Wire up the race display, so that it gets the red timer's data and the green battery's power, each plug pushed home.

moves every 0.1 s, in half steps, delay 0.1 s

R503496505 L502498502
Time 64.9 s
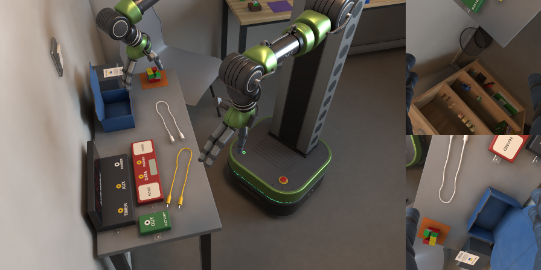C547 R444677488500600500429500430126t500425646i512574647m488574647e491591532 L509667392466588466562548562126t500575645i512426647m488426647e578604461

hold
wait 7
R506498503t500501500i500499500m500499500 L504496501500502502500t500499500i500501500m500501500
R512504498496492501500t500509500i500491500m500491500 L505492497495508505500t500491500i500509500m500509500
R520512489490482502500t500512500i500488500m500488500 L505488491489518508500t500488500i500512500m500512500
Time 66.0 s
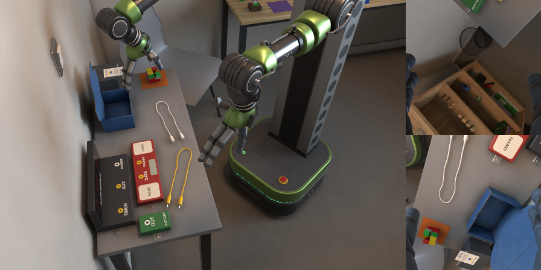C547 R444677488500600500429500430126t500425646i512573647m488573647e491590532 L509667392466588467563548562126t500575645i512426647m488426647e578604461

R534528475479464505500t500511500i500489500m500489500 L507478483477536517500t500489500i500511500m500511500
R548542463469450505500t500510499i500490499m500490499 L510466477468550521500t500489500i500511500m500511500
R562550455463436506500t500511500i500489500m500489500 L516456474460560524500t500489500i500511500m500511500
R572548457463428506500t500511500i500489500m500489500 L524446477454564521500t500489500i500511500m500511500
R577540463464424509500t500512500i500488500m500488500 L533440483449566516500t500489500i500511500m500511500
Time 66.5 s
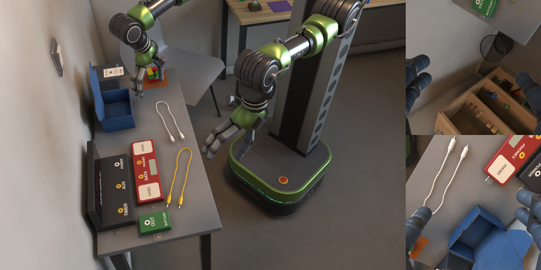C547 R452684481500598482455484412093t500444646i512554647m488554647e503604538 L510661388444575465569566530093t500556646i512446647m488446647e589613467

R581532472466422509500t500511497i500489496m500489496 L540434488446564510500t500489500i500511500m500511500
R584524483470420510500t500511492i500489491m500489491 L546428493443562503500t500489500i500511500m500511500
R586514491472418510500t500513486i500487485m500487485 L551422498442558497500t500489500i500511500m500511500
R587506501476418512500t500512487i500488488m500488488 L557418501439556490500t500489500i500512500m500512500
R588496510480418513500t500511491i500489492m500489492 L564414504437552486500t500488500i500512500m500512500
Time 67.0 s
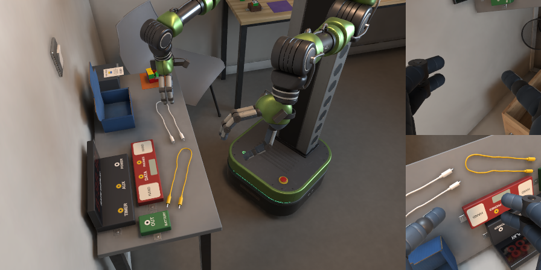C547 R468690475509593464505463407059t500461638i512537638m488537638e516616546 L517648385426560469567570476064t500541646i512460647m488460647e599620474

R586488520483418516500t500510496i500490497m500490497 L570410505434550482500t500488500i500512500m500512500
R585482527487418518500t500509499i500494499m500494499 L574406506433544477500t500487500i500513500m500513500
R581474537491418519500i500495500m500495500 L578404508432540471500t500495499i500504499m500504499
R578466543493418521500t500505500i500495500m500495500 L582400509430534467500t500482494i500514496m500514496
R571458550496418524500t500503498i500498499m500498499 L588398510431530463500t500496499i500503499m500503499
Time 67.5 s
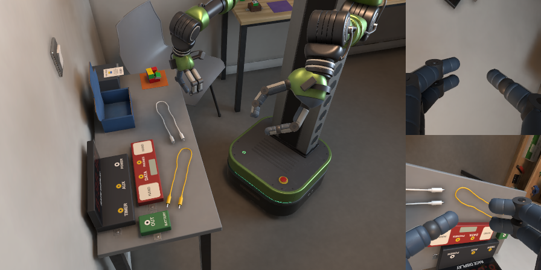C547 R486688479522590463560457432030t500476630i512524631m488524631e531625561 L531629386423556469557537426030t500524646i512477647m488477647e608625483

R566452557498418524500t500510495i500492497m500492497 L592394510431524461500t500484494i500513496m500513496
R559444564502418527500t500503498i500498499m500498499 L595390513432518459500t500504503i500499502m500499502
R554436569506420529500t500507497i500494498m500494498 L599386515430514455500t500494498i500504499m500504499
R547428574507420533500t500496503i500501502m500501502 L602382520430508453500t500508503i500495502m500495502
R540422579511424536500 L606382523433502451500t500506502
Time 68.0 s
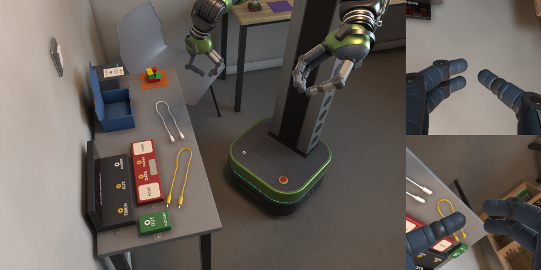C547 R500678491523594477594472481017t500484627i512517629m488517629e542629577 L551606387433557453544480413013t500514644i512484645m488484645e615627491

R532418580511428536500 L598388523440498456500i500496502m500496502
R525420575513436534500 L588402522449496462500
R517436559510450528500i500501500m500501500 L564426518462496472500
R510454542507466519500 L543450513473496480500
R505476523504482511500 L521474507
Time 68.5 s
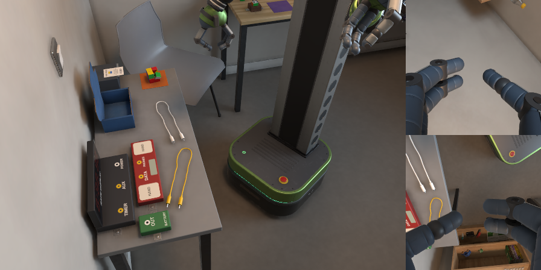C547 R506661507506600492596497529022t500480629i512519631m488519631e549629594 L571584391450551430530434431022t500520645i512481647m488481647e619628497

L510490504
hold
hold
hold
hold
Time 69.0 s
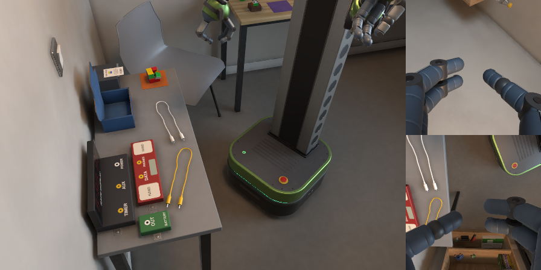C547 R506658509502600494593500536022t500480629i512519631m488519631e550628596 L574581391453549426528429436022t500520645i512481647m488481647e620629498

hold
R501498504 L501498504
R503498505 L501496504
hold
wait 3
B506500500
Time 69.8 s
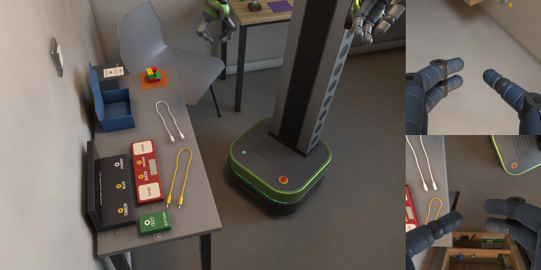C547 R507658510502600494593500536022t500480629i512519631m488519631e550628597 L574580392453549426528429435022t500520645i512481647m488481647e620629498

B516499500
B528498500
L493504495 B538496500
B547496500
B554495500
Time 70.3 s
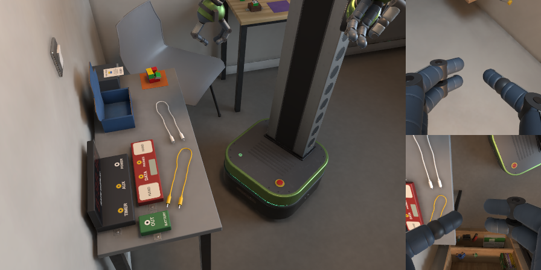C547 R501658504501600494593501536022t500480629i512519631m488519631e543628591 L568580387453548426528429436022t500520645i512481647m488481647e612629492

B558495500
R500500502 B558495500
B556496500
B552496500
B546496500
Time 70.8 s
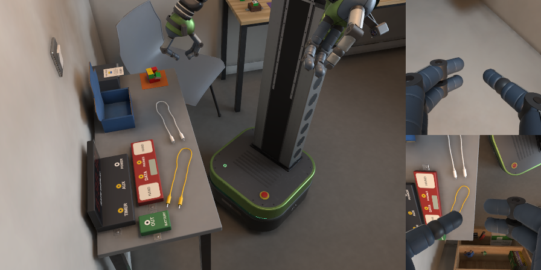C547 R477658485502600495593500536022t500480629i512519631m488519631e521628572 L544581367454549426528429435022t500520645i512481647m488481647e590629473

B538497500
B527498500
B516499500
hold
hold
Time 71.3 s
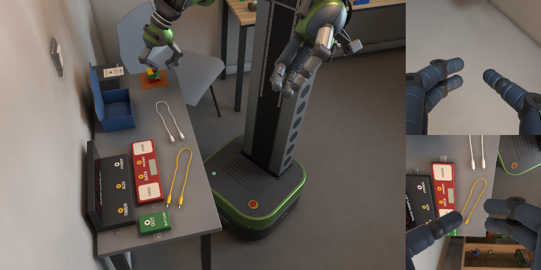C547 R463659473502600495593500536022t500480629i512519631m488519631e508628561 L530581355454549426528429435022t500520645i512481647m488481647e577629462

hold
hold
hold
hold
hold
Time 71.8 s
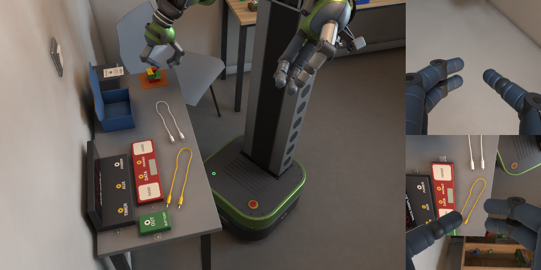C547 R464658474502600494593501536022t500480629i512519631m488519631e508628561 L532580356453549426528429436022t500520645i512481647m488481647e577629462

hold
hold
hold
hold
hold
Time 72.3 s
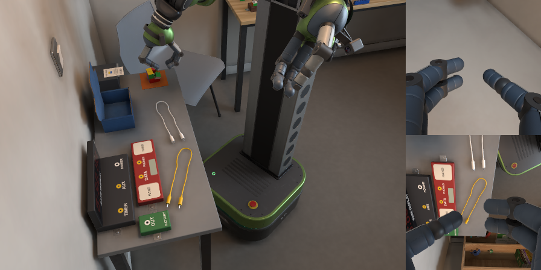C547 R464658474502600494593500536022t500480629i512519631m488519631e507628561 L531580356453549426528429435022t500520645i512481647m488481647e577629462

hold
R500504502 L500502502
R502510502e500512500 L502510502e500512500
R501520504e500522500 L503520505e500522500
R502530502e500536498 L503530505e498536498
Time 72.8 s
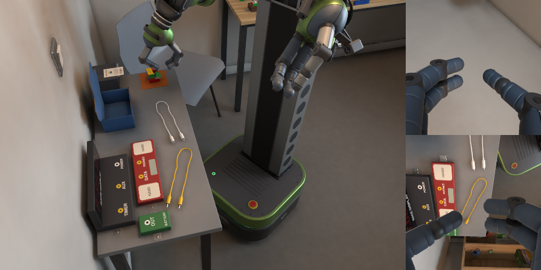C547 R464659474502600494593500536022t500480629i512519631m488519631e508628561 L531581356453549426528429435022t500520645i512481647m488481647e577629462

R502540502e500544498 L502540502e498544498
R502552500e500550500 L500550502e500550500
R502562500e500552502 L500560502e503554507
R500564502e502552502 L502562502e505554509
R502558502e502552502 L502558502e503554507
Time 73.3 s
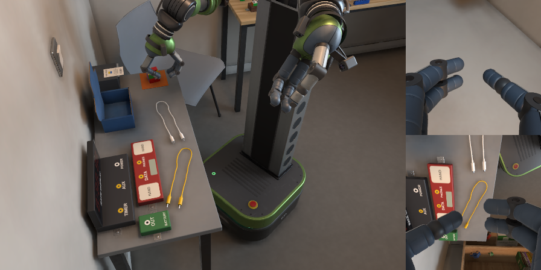C547 R464668474502600494593500536022t500480629i512519631m488519631e507637561 L531590356453549426528429435022t500520645i512481647m488481647e577638462

R501552504e500552500 L502552502e502552502
R502550502e500552500 L501550504e500552500
R500552502e500552500 L502552502e500552500
R500550502e500552500 L502550502e500552500
R500552502e500552500 L502552502e500552500
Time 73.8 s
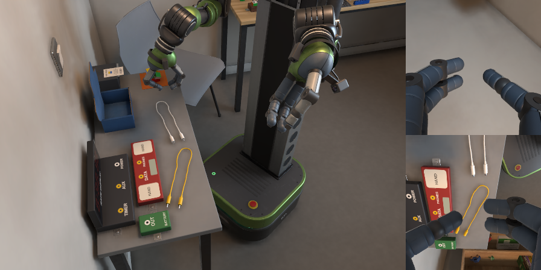C547 R464680474502600494593500536022t500480629i512519631m488519631e508648561 L531603356453549426528429436022t500520645i512481647m488481647e578649464

R502550502e500552500 L502550502e500552498
R502550502e500554500 L502548502e498552498
R502550502e500552500 L502550502e500552498
R502550502e500552500 L500550502e500552500
R502550502e500552498 L500550502e500552500
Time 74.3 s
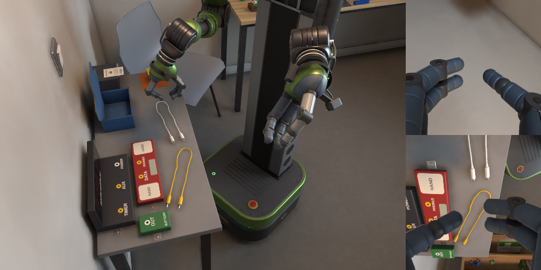C547 R464691474502600494593500536022t500480629i512519631m488519631e508659561 L531614356453549426528429435022t500520645i512481647m488481647e578660463

R502552502e500552500 L500552502e500552500
R500552502e500552498 L502550502e500552500
R500550502e500552498 L502548502e500552498
R500550502e500552498 L501548504e500552500
R502550500e500552500 L502550502e500552500
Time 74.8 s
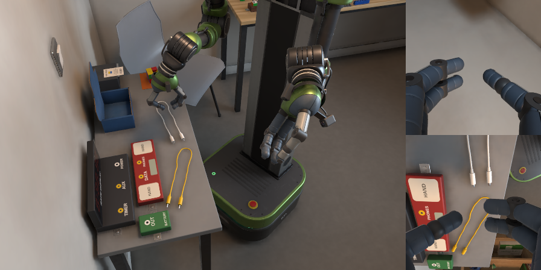C547 R464703474502600494593500536022t500480629i512519631m488519631e508670561 L531625356453549426528429435022t500520645i512481647m488481647e578671464

R502550500e500552498 L502550502e500552498
R502552500e500552500 L502552502e500552500
R500550502e500552498 L502550502e498552498
R500550502e500552500 L500550502e500552500
R500548502e500552500 L500548502e498552498
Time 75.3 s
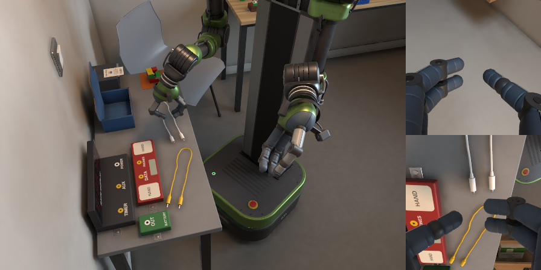C547 R464714474502600494593500536022t500480629i512519631m488519631e508682561 L531636356453549426528429435022t500520645i512481647m488481647e578682464

R502550502e500552500 L500548502e498552498
R502552502e500552500 L502550502e500552500
R502550502e500552500 L502548502e500552498
R500544502e498552498 L502544502e497552493
R500534502e499550496 L502534502e494548489
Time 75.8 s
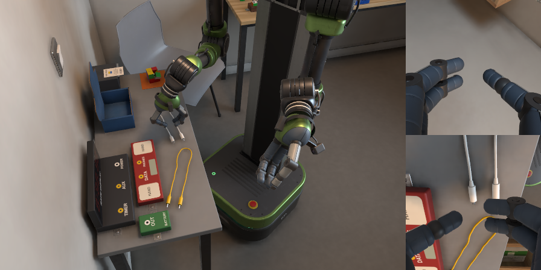C547 R464724474502600494593500536022t500480629i512519631m488519631e508693561 L531647356453549426528429435022t500520645i512481647m488481647e578693463

R500522500e499536496 L502522502e495534491
R502512500e498520498 L502512502e497518493
L502504502
hold
hold
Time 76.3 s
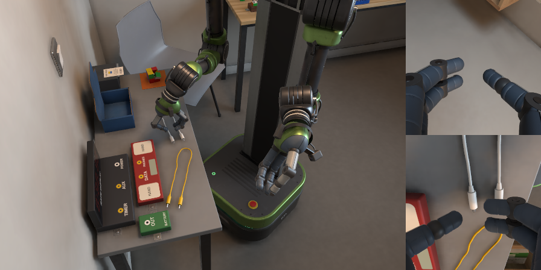C547 R464729474502600494593500536022t500480629i512519631m488519631e507699561 L531651356453549426528429435022t500520645i512481647m488481647e577700462

R498518500t500502500i500498500m500498500
R498536500500498500500t500503499i500498499m500498499
R496554499t500501500i500499500m500499500
R498558500500496498500t500501500i500499500m500499500
R498552500
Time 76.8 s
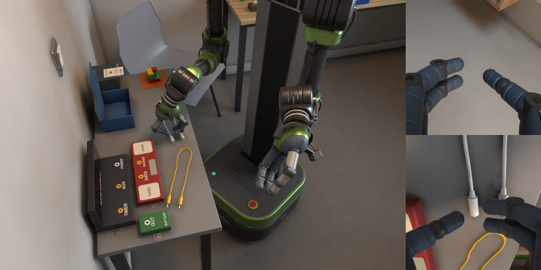C547 R463735473502600495593500537019t500482629i512518630m488518630e508699562 L531652356453549426528429435022t500520645i512481647m488481647e577700462

R498542498
R496530497
R494522499
hold
hold
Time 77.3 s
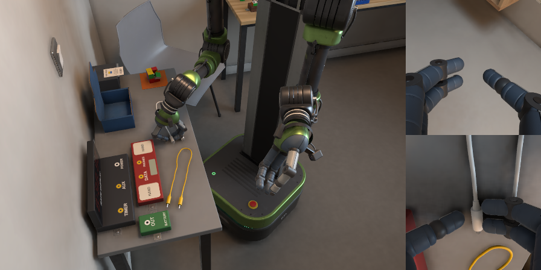C547 R462742473504600494592499538017t500482629i512517630m488516629e508699562 L531651356453549426528429436022t500520645i512481647m488481647e577700462

R502512502m500502502
R504510503500500502500t500498502
Ri500501501
hold
Rt500497503
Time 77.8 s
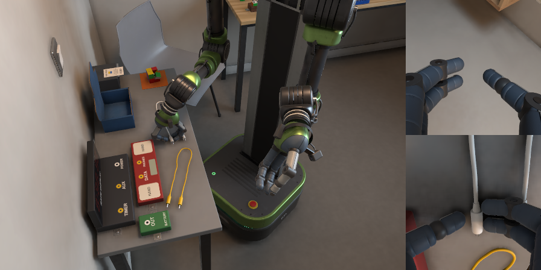C547 R462742472502600494593501538017t500483628i512517630m488517631e508699562 L531652356453549426528429435022t500520645i512481647m488481647e577700462

hold
Rt500502502i500496501m500495500
Rt500503502
Ri500496501m500494500
Rt500503501i500496500m500494499
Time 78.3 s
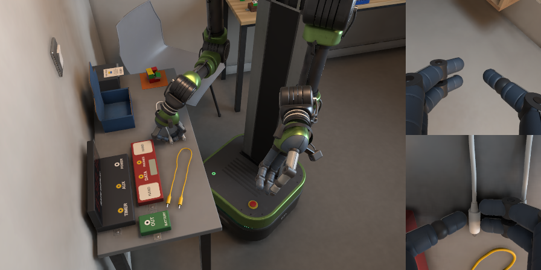C547 R462742472502600494592501538012t500485628i512514630m488513631e508699562 L531652356453549426528429435022t500520645i512481647m488481647e577700462

Rt500503501i500496500m500495499
Rt500498501i500496500m500500499
Rt500500501i500499500m500499499
Rt500504498i500497499m500496498
Rt500509495i500495497m500492496
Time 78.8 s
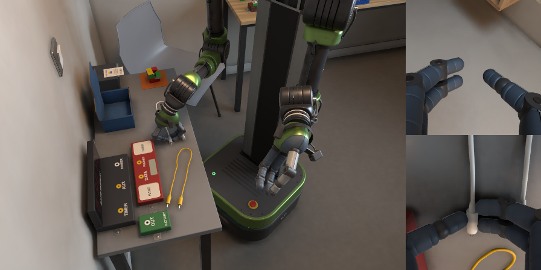C547 R462742472502600494592501538008t500486628i512511630m488511630e508699562 L531652356453549426528429435022t500520645i512481647m488481647e577700462

Rt500510495i500494497m500492496
Rt500508496
hold
hold
R501496504
R501482504
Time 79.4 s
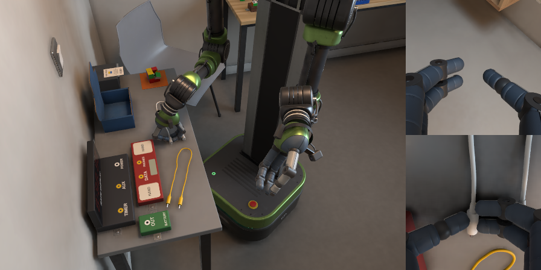C547 R462743472502600494592500538005t500488626i512510629m488510630e508699562 L531652356453549426528429435022t500520645i512481647m488481647e577700462

R501456504
R500428502
R500404500
R498390498502500502500
R489394490509500509500
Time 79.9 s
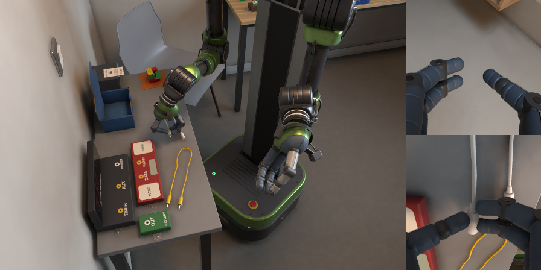C547 R462731473502600494593500538005t500488627i512510629m488510630e508700560 L531652356453549426528429435022t500520645i512481647m488481647e577700462

R475412478518498517500
R454446460532494531500
R438476444544490543500
R429496436553488551500
R429502436555484551500
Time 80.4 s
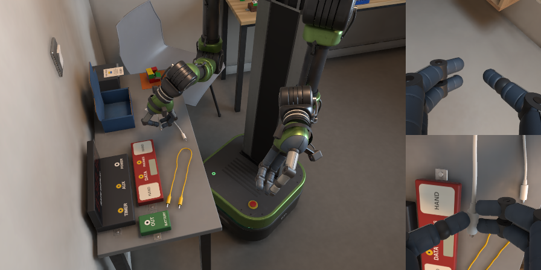C547 R454717466483598513590510542005t500488627i512510629m488510630e502700544 L531652356453549426528429435022t500520645i512481647m488481647e577700462

R429504438555482551500
R430506441555478549500
R432506441555476549500
R432508443555474547500
R434508445556472545500
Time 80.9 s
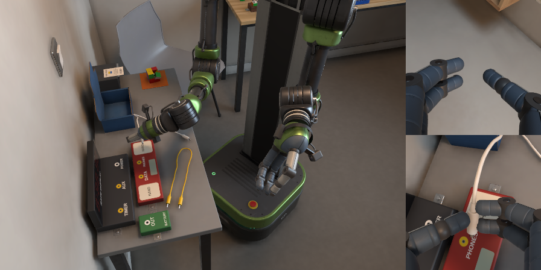C547 R438717453447572544577519561005t500488627i512510630m488510630e498697524 L531652356453549426528429435022t500520645i512481647m488481647e577700462

R435508447556472543500
R435508449556470543500
R437510452556468541500
R442518457555470537500
R451526464552472532500
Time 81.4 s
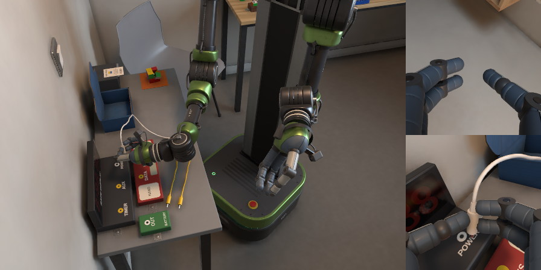C547 R423718442420530552557510582005t500488627i512510630m488510630e496693512 L531652356453549426528429435022t500520645i512481647m488481647e577700462

R467534479541480523500
R481536491530488513500
R494526499
hold
hold
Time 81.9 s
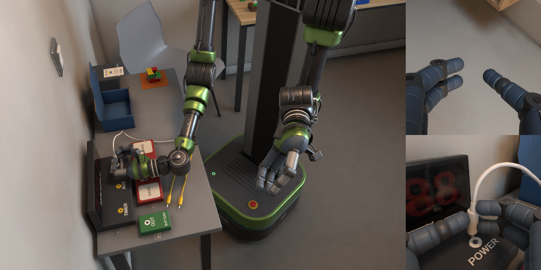C547 R417724438412506547547495588005t500488627i512510630m488510630e493690506 L531652356453549426528429435022t500520645i512481647m488481647e577700462

hold
R497510506511500496500
R493520507519500493500
R493522507519500493500
R497516506
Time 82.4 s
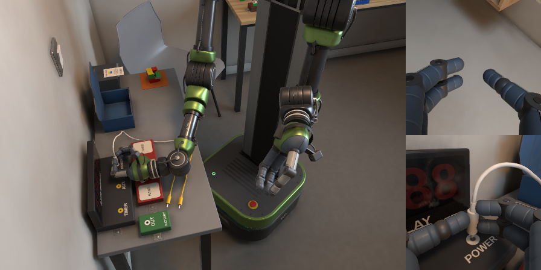C547 R417726438412505547547488588005t500488627i512510630m488510630e493689505 L531652356453549426528429435022t500520645i512481647m488481647e577700462

R499512504
R499508504
R500506502
hold
hold
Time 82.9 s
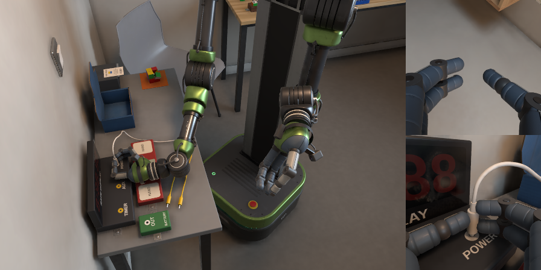C547 R416728438412504548547485587005t500488627i512510630m488510630e492689504 L531652356453549426528429435022t500520645i512481647m488481647e577700462

hold
R501508504t500509495i500492496m500491495
R501512504t500512493i500490495m500489494
R501518504m500488493
R501520506498500498500i500490494
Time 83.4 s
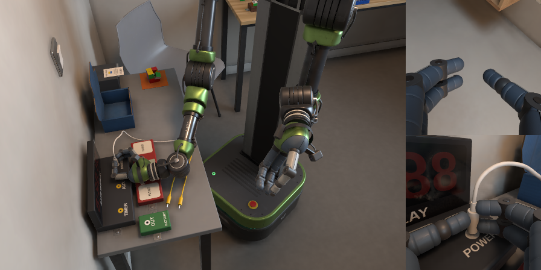C547 R416729438412504548547485587004t500489627i512510629m488510630e492688504 L531652356453549426528429435022t500520645i512481647m488481647e577700462

R501524506t500512493
R501524506i500489494
R501526506
R501530506499500496500
hold
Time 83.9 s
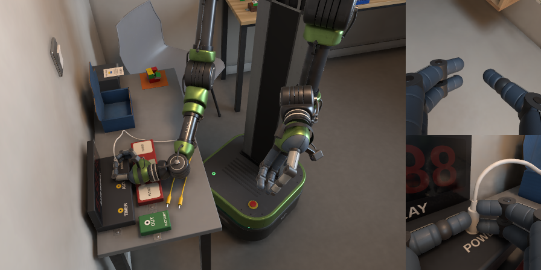C547 R417730438412505547546486587004t500490626i512511630m488510630e492687502 L532652356453549426528429436022t500520645i512481647m488481647e577700462

R501526508
R499512508502500500500
R497500508504500503500
R497496506
R497494506
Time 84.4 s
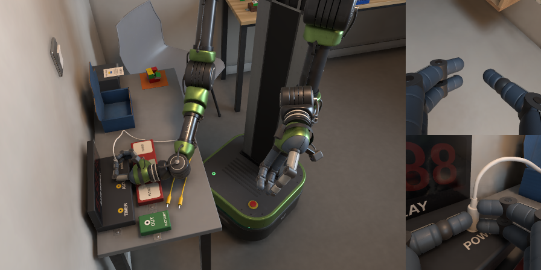C547 R417731438412505547546486588004t500490626i512512630m488510631e492688503 L531652356453549426528429435022t500520645i512481647m488481647e577700462

hold
hold
hold
hold
Rt500506497i500494497m500493497
Rt500501500i500499500m500499500
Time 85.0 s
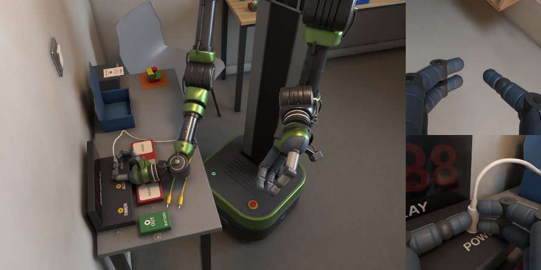C547 R417730438412505547546485587003t500490626i512512630m488510631e492688503 L531652356453549426528429435022t500520645i512481647m488481647e577700462

Rt500498500i500501500m500501500
Rt500497500i500503500m500503500
Rt500496500i500504500m500504500
Rt500493501i500506500m500509500
Rt500492503
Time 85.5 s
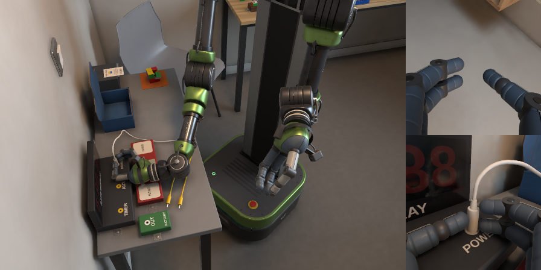C547 R416730438412505547546485587011t500486626i512515631m488513631e492688503 L531652356453549426528429435022t500520645i512481647m488481647e577700462

Rm500505500
Rt500498502
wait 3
R513496496
R528490486
R553472474492502499500
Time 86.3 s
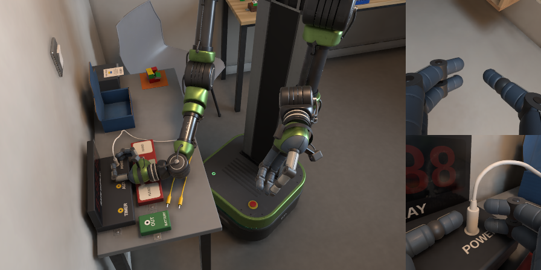C547 R417730438412504547546485587022t500480629i512519631m488519631e493688503 L531652356453549426528429435022t500520645i512481647m488481647e577700462

R568456466484504498500
R575442461475510490500
R573440459468516485500
R569452460453524476500
R565470462442532473500
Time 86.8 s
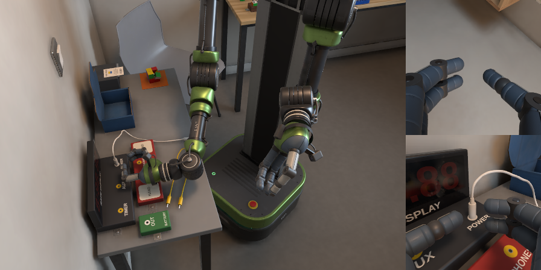C547 R430722431415514550550494586022t500480629i512519631m488519631e497687500 L531652356453549426528429435022t500520645i512481647m488481647e577700462

R562484463432536469500
R562488465430538469500
R562488465430538469500
R562488465430540469500
R564488465430542469500
